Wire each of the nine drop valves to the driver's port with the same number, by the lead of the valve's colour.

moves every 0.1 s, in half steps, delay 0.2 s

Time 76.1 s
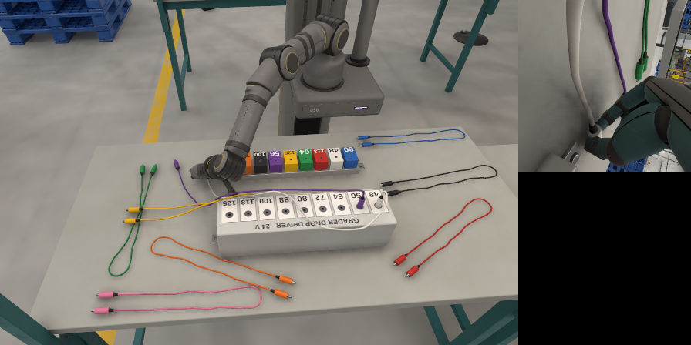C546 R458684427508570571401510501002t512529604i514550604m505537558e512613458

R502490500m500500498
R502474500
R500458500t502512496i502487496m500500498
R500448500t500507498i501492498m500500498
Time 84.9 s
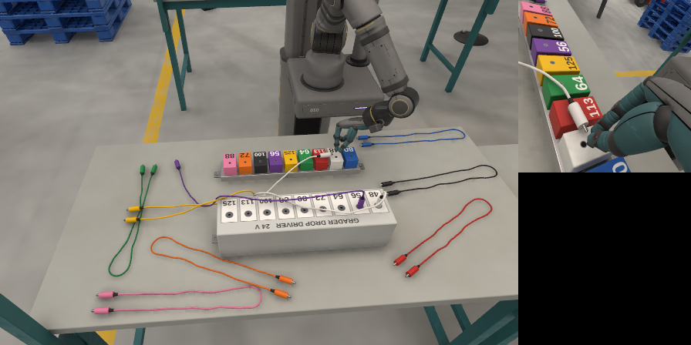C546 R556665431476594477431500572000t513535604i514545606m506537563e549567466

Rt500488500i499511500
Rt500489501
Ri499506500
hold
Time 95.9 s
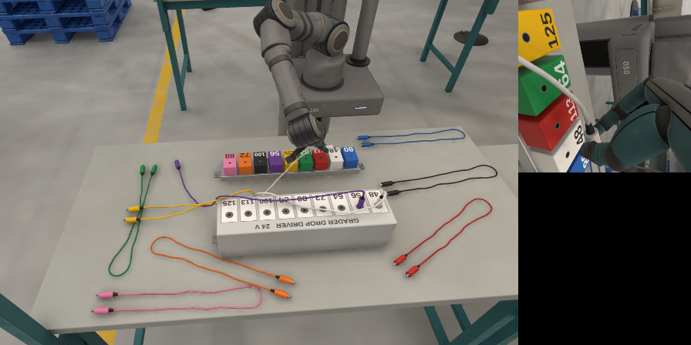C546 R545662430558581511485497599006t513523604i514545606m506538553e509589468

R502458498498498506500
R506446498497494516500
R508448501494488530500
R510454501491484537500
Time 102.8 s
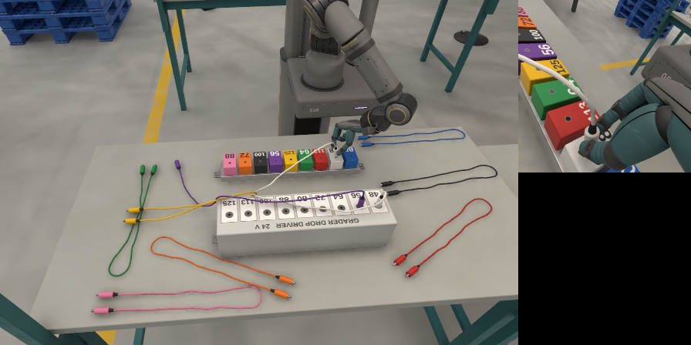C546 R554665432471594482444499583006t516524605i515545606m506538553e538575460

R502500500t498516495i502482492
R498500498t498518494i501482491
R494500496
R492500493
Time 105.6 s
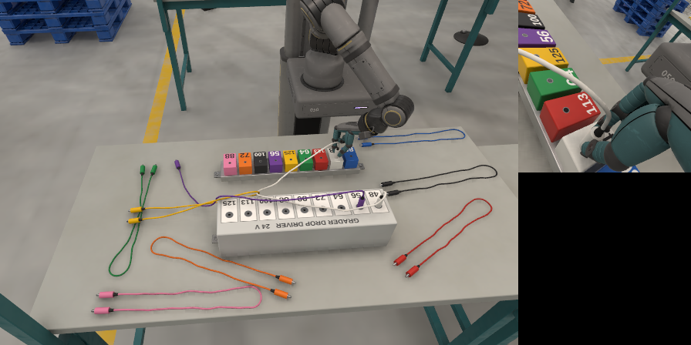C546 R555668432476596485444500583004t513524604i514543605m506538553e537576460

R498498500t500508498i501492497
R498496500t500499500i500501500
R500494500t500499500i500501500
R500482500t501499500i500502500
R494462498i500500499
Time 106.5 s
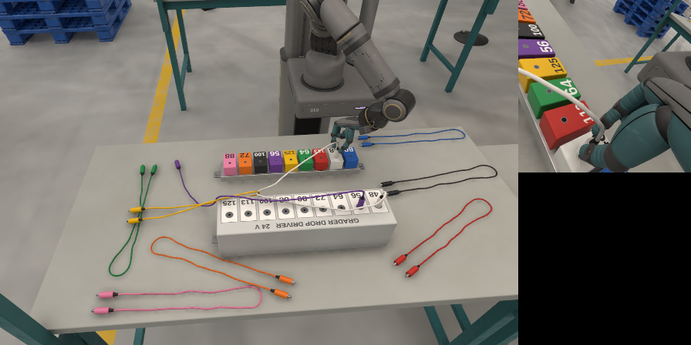C546 R552660430478597486443499582012t513519604i513549605m506538553e535572464

R388480440519464479500t500504501m500499505
R384494440521462479500m499500504
R379502446523460480500t500503500m499500504
R377506449523460480500
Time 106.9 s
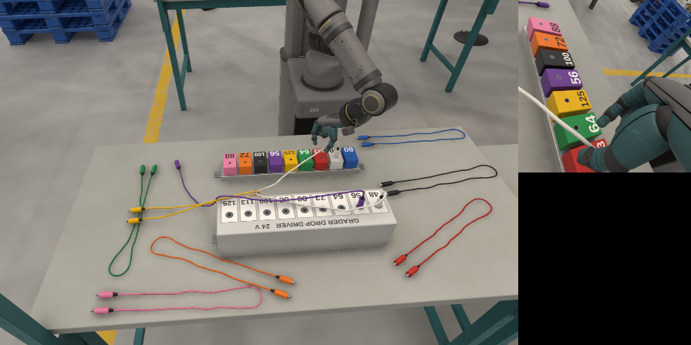C546 R539655423489599491431499573017t513518605i512559606m506537559e529571468

R375510455525460482500
R374510461525460484500m500500501
R374512467527460484500
R374512471527460486500
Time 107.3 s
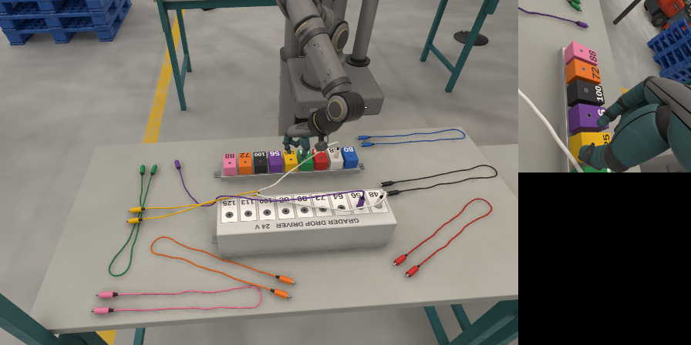C546 R520656416501600503418499557015t513520605i512559606m505537562e522574468

R371512475529460488500
R373512477529460490500
R373512481531460492500
R373514485531460492500
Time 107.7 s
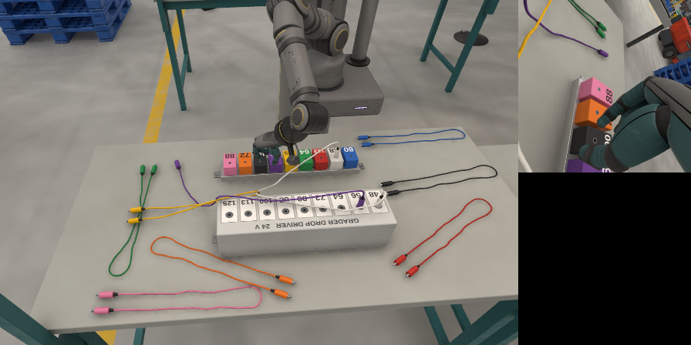C546 R498658411506598521407499536015t513520605i512559606m505536562e516582467

R372514489530460494500
R372514491530460496500
R374514495532460498500
R376514499532460500500
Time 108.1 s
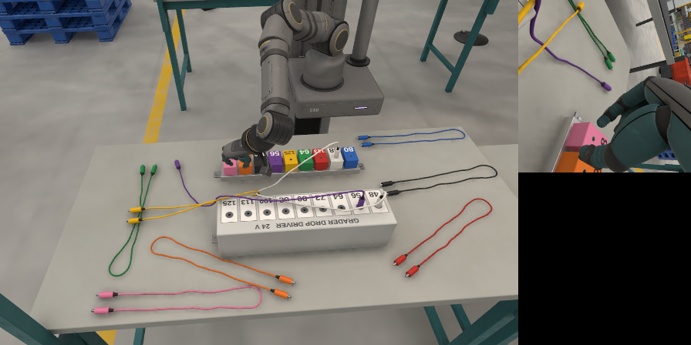C546 R478660410504592538401498515015t513520605i512559606m505536562e513590464

R377516506532460500500
R379516516532460502500
R384516530532460504500
R393518547532460506500
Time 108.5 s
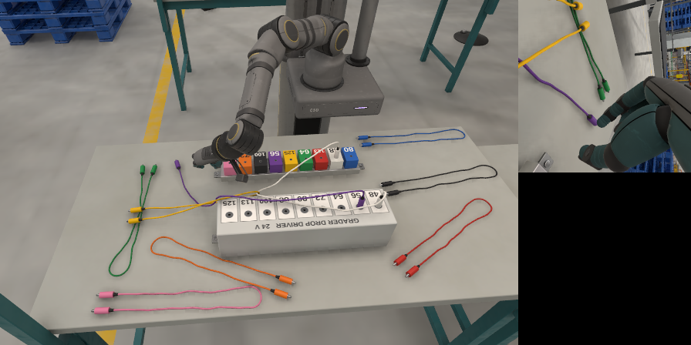C546 R459662411496584553400498494015t513520605i512559606m505536562e511599462

R405526564530460508500
R421536573530462508500e463486544
R442548562522470508500e467494538
R463554546516480505500
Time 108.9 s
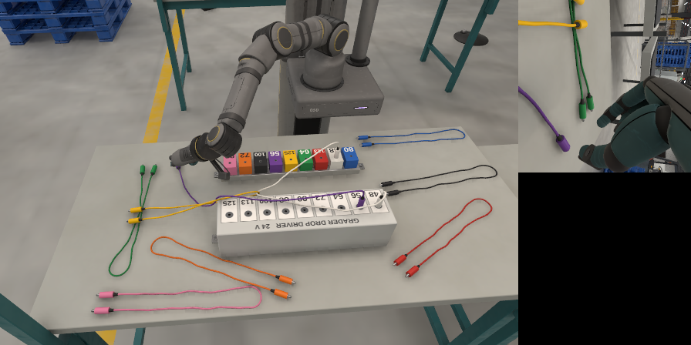C546 R443665420481574564404498473015t513520605i512559606m505536562e506600466

R482544523
hold
hold
R500502500
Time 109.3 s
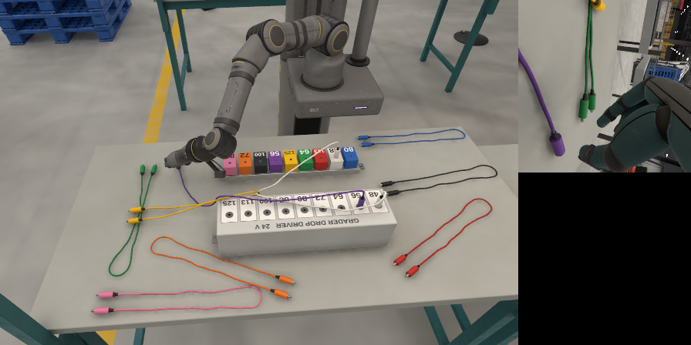C546 R438672426473569567406498465015t513520605i512559606m505536562e503601468

R500500500
hold
R500502502t499503500i500496500
R497514512498498500500t500504499i501495499
R492526522t500510498i501490498m500500498
R490538531498498500500t500502499i500497499m500500501
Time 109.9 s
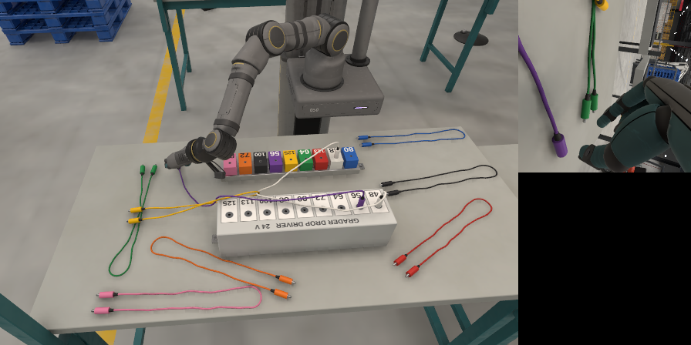C546 R438673426473569567406498465013t513521605i513557606m505536562e503601468

R488542535498498500500t501506498i501493498m500500499
R488546535t500497501i500503501m500500501
R490546533t500502500i500498500
R492540524t501508498i501493498m500500498
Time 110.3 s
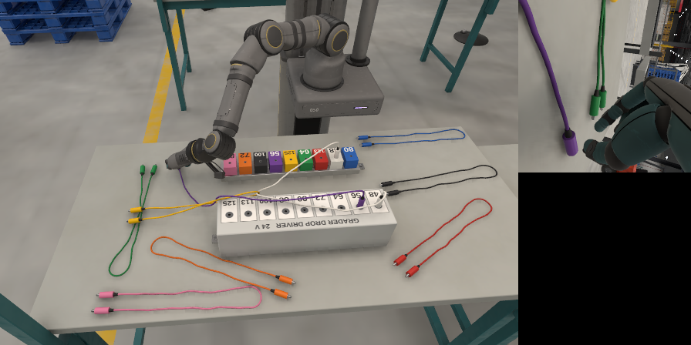C546 R436677430472570566407497464005t513527603i513551604m505536562e502601470

R497530514t500498501i499503501m500500501
R500520506
Rt500494502i499506502
R500508500i500503500
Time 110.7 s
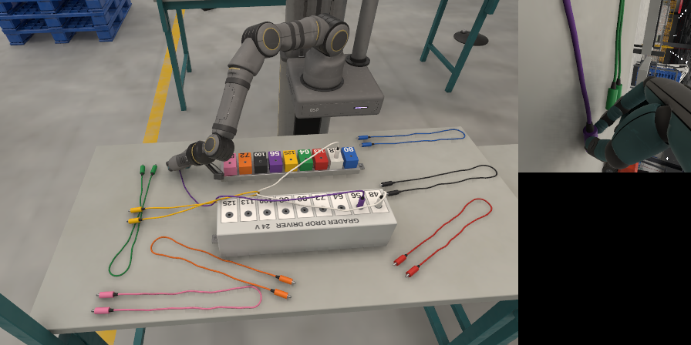C546 R435684434472570566407497463004t512528604i513551605m505536562e500604471

Rt502496501i500504500
Rt502505500i501496500
Rt502506500i500497500
Ri501496500
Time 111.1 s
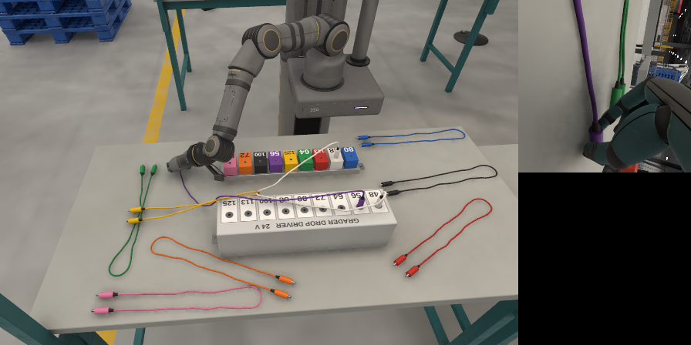C546 R435684434472570566407497464007t511525605i513553605m505536563e500604471

Rt502506500i501494500
Rt502505499i501495499m500500499
Rt503511496i502489496m500500498
Rt503517493i503483493m500500497
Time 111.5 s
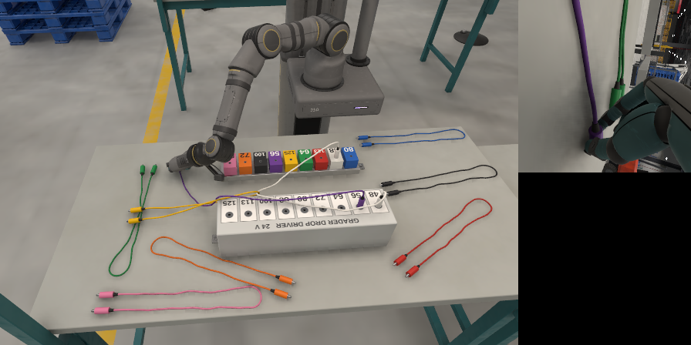C546 R435684434472570566407497463003t511529605i513552606m505536563e500604471

Rt503517493i503482492
Rm500500497
hold
Rm500500497
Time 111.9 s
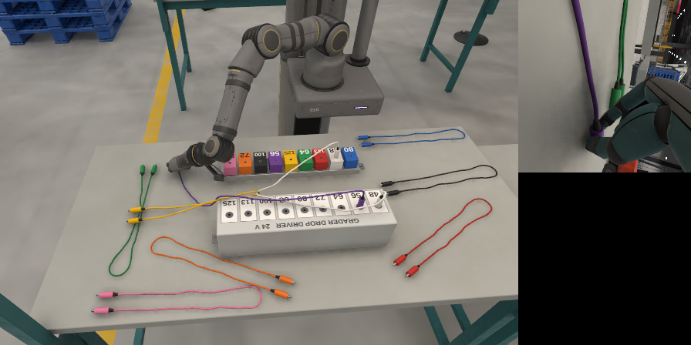C546 R435684434472570566407497463001t512531604i513552605m505537559e500604471

hold
R502504500
R502498500m500500497
R502488500
R502474500
R500458500t502513495i503484494m500500498
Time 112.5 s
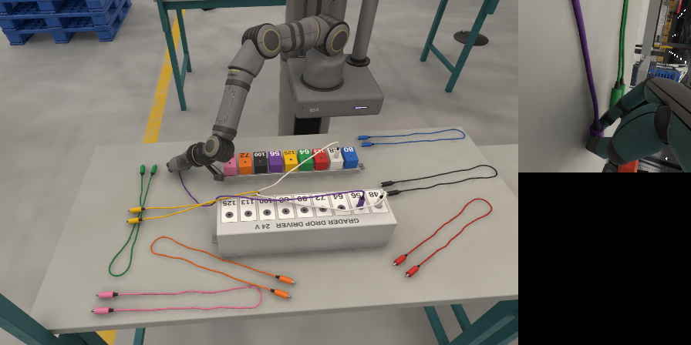C546 R435684434472570566407497463001t512531604i513551605m505537555e500604471

R500446500t501508498i502489497m500501498
R500450500t501507498i501491497
Ri501491498
hold
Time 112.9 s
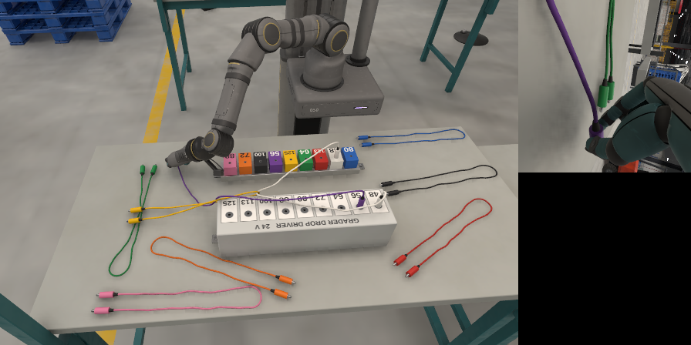C546 R435678434472570566407497463003t511529604i513551605m505538553e501599473

hold
hold
hold
R500474498498502500500
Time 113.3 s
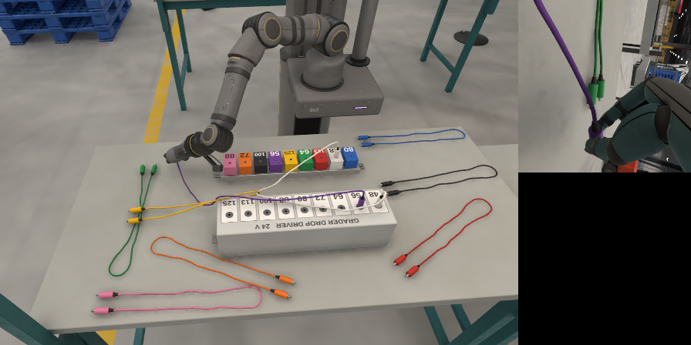C546 R435675434472570566407497463003t511529604i513551606m505538553e501597473

R500446494496504498500
R501416486486512495500
R502398474476522492500
R501392460469528490500
R504394444467530490500
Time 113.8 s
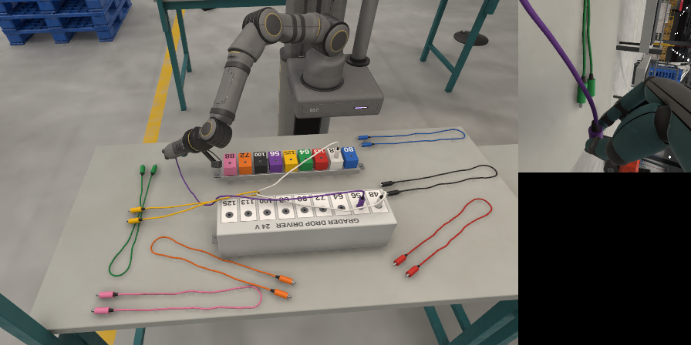C546 R435668433475573564406497467003t511529604i513551606m505538553e502592475

R515406433465532492500
R529416426464532494500
R553434429464532494500
R574448439464532496500
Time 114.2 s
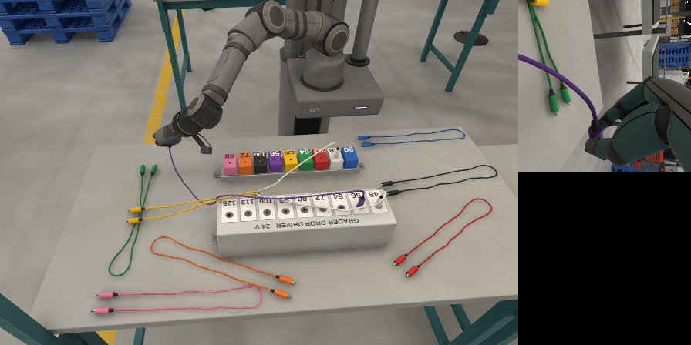C546 R436654426487583554402498480003t511529604i513551606m505538553e503591474

R594464452462532497500
R607476465462532499500e515450519
R614486478462532501500
R619492488464534501500t502509498i502490497
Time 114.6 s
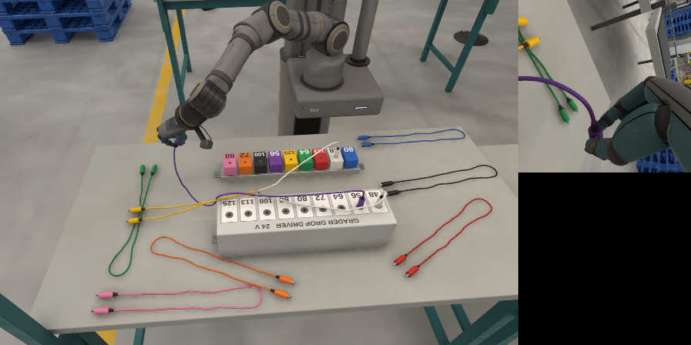C546 R447645415498593536400498500003t511529604i513551606m505538553e508587471

R621498494464534503500t502511497i502488496
R622502502464534503500t502513496i502487495
R622508510464532505500t502515495i502485494
R621510520465532508500t502516494i503484493
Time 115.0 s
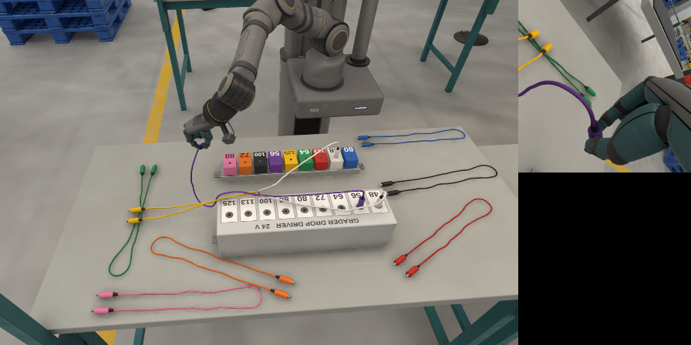C546 R466644412501599517402498518003t512529605i513550606m505538553e511578476

R618516530465534510500t502518493i503483493
R618518538465534512500
R613524546465534512500
R609530552467534514500e543460523
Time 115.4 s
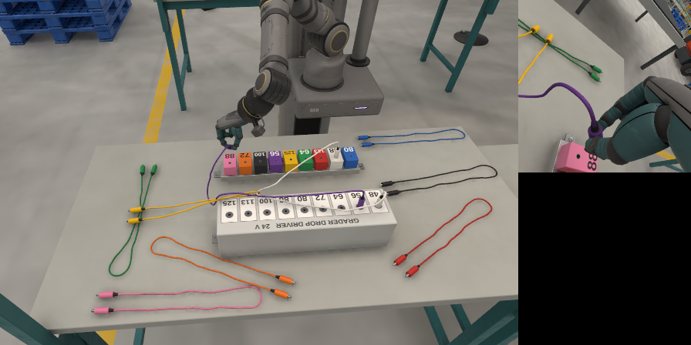C546 R484646414498600497406499535002t511529604i513550605m505538553e517568481

R603542553467534516500
R593554551469532516500
R572562537477526512500
R548562525485518507500
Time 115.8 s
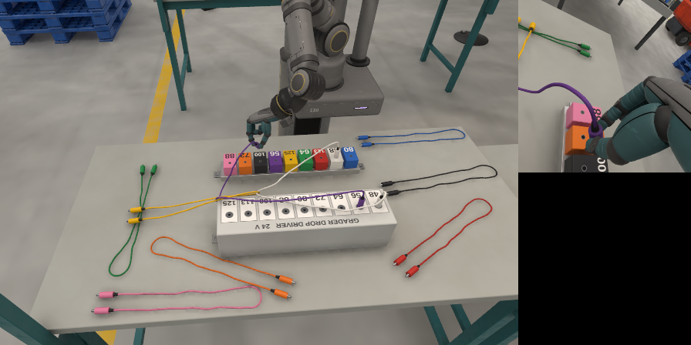C546 R499650420489598482413499549002t511530604i513550605m505538553e522564484

R525546514t502512496i502488496
R512526507496504502500t502508498i502492498
R504510502
Ri501491497
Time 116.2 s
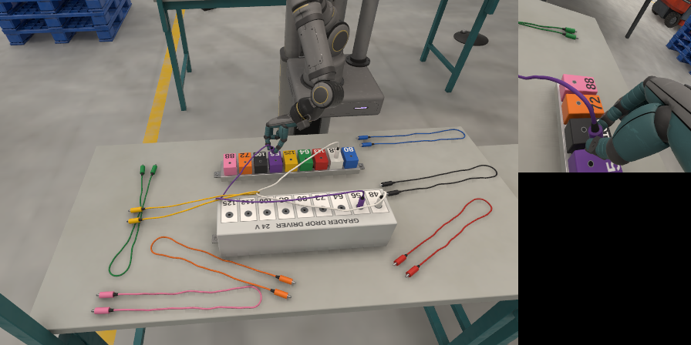C546 R508659425481595474419500559002t511529604i513550605m505538553e524565480

hold
hold
hold
R498504498
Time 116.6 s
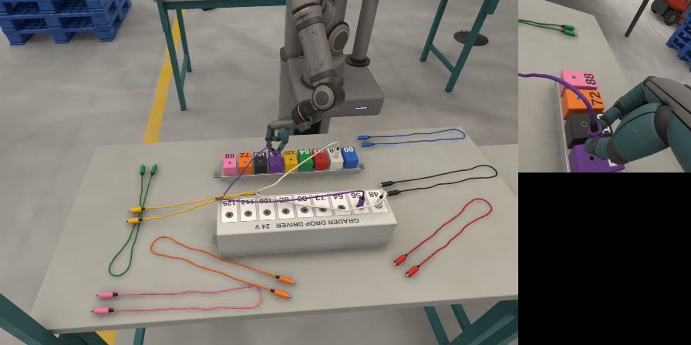C546 R509660425481594473419500559003t512529605i513550605m505538553e524565480

R498508498
R498512498
R498514498
R498520498
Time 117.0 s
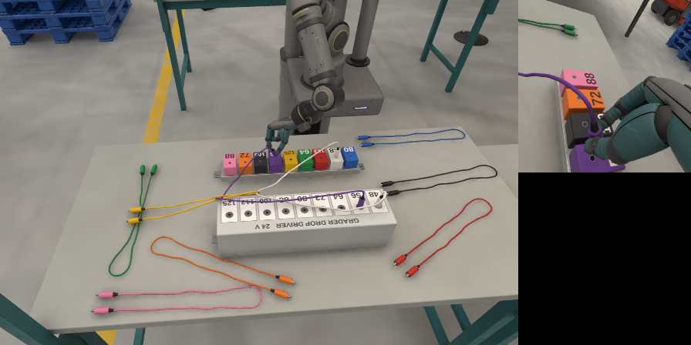C546 R508661425481594473419500559003t512529605i513550605m505538553e523565479

R498526500
R498524500
R500516500
hold
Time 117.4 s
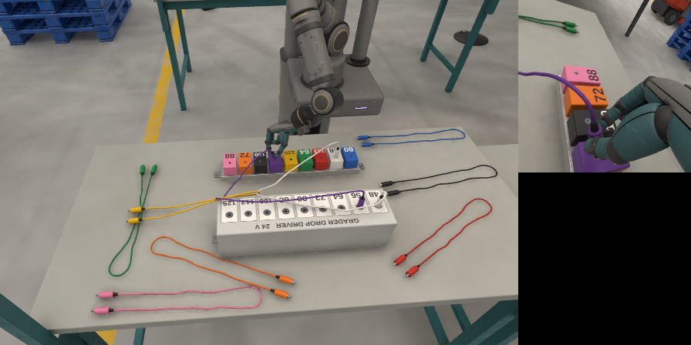C546 R508664424481594473419500559003t512529605i513550605m505538553e522567478

R500504500
hold
hold
hold
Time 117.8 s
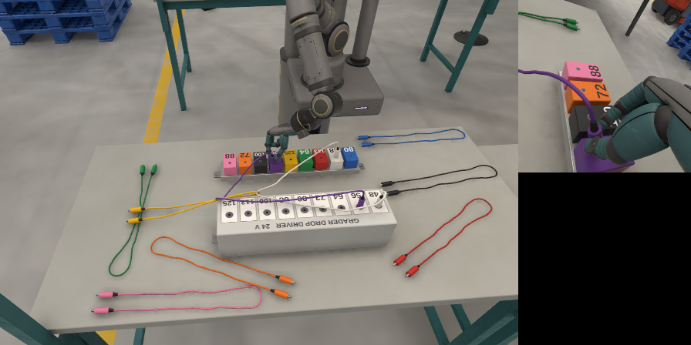C546 R508665425481594473419500559003t512529605i513550605m505538553e522568477

R500502500
R502502502502500500500
R505500508504500498500
R509498513506500496500
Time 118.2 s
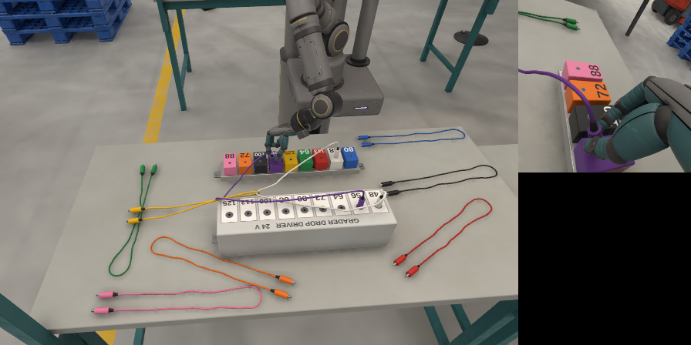C546 R508666425481594473419500559003t512529605i513550605m505538553e522568477

R513496517506500494500t500510497
R513498519506500494500t499512496i502489496
R513500517t499514495i502488495
R511502515504500496500t499515495i502486495
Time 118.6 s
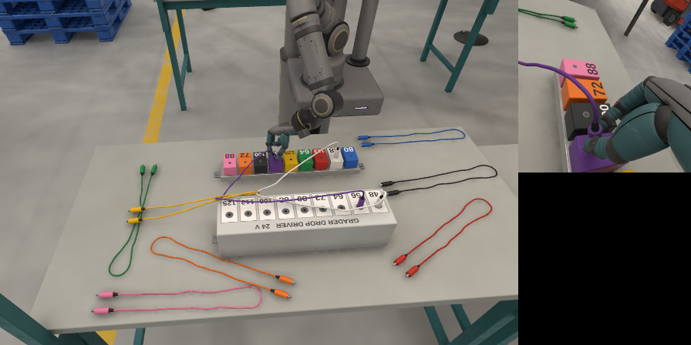C546 R509665426482595475419500559003t513529605i513550605m505538553e522567477

R505500508t501517494i503485494
R502500502t502518493i503483493
R498500496
R495500492
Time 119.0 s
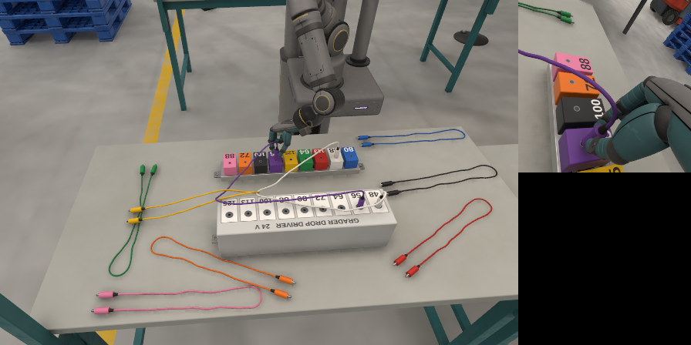C546 R511665429484596477419500559002t511529605i514550605m505538553e523566479

R495500492
R494502494
R496504496
R498506498
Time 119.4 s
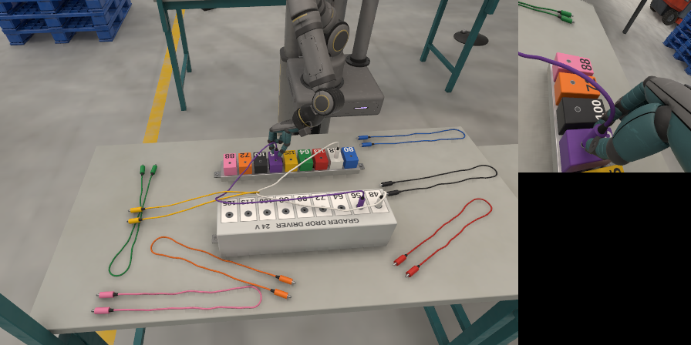C546 R510665428484596478419500559002t511529604i513550605m505538553e522567478

R500508500
R502508500
hold
R502506500
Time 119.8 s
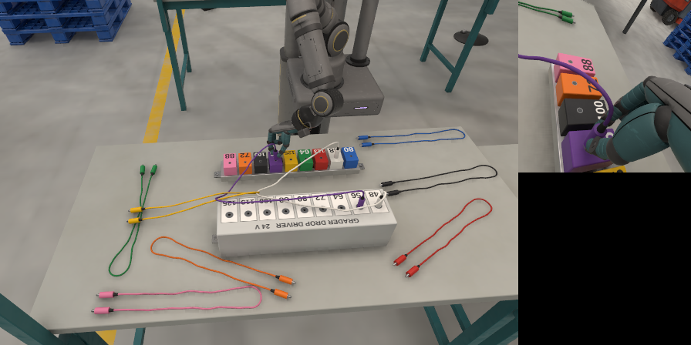C546 R510665428484596478419500559002t511529604i513550605m505538553e522567478

hold
hold
hold
hold
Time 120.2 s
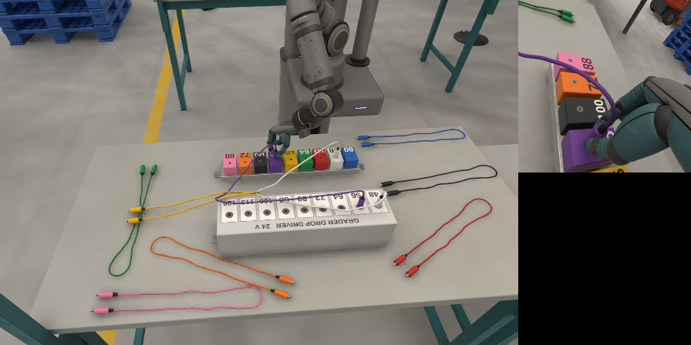C546 R510666428484596477419500559002t511529604i513550605m505538553e522567478

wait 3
R502506498t504521492i504481492
R502508498t505528487i505474487
R502512498t505529486
R502514496
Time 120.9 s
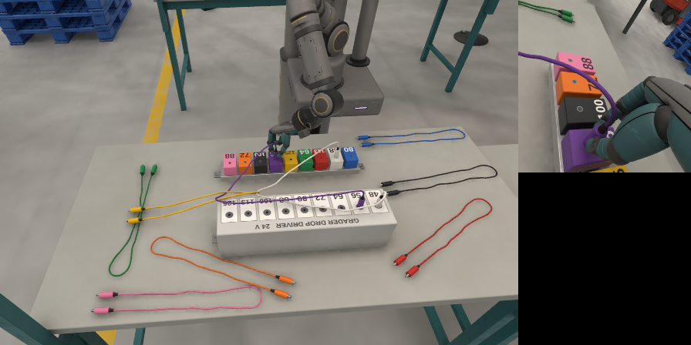C546 R510666428484596477419500559002t511530604i513550605m505538553e522567477

R502514496i505474486
R502516496
R502514498t507528486
R502514498
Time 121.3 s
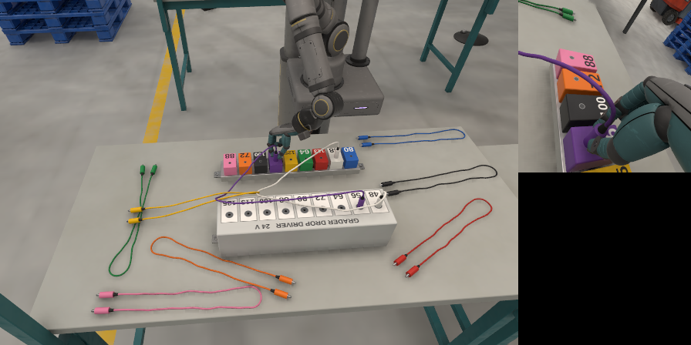C546 R510667427484596478419500559001t510530604i514550605m505538553e522568477

R502514498
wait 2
R500506498t505521491i503479491e492506499
R500498498t502507498i501493498
Rt500499500i500501500
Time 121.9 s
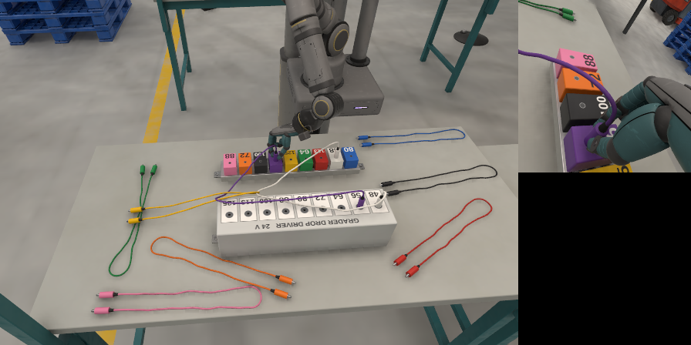C546 R510668427483596477419500559000t510531604i514550605m505538553e522568476

R502496498t500499500i500501500
R504482502t500499500i500501500
R506460506t500501500i500499500
R509424511t500497500i500502500
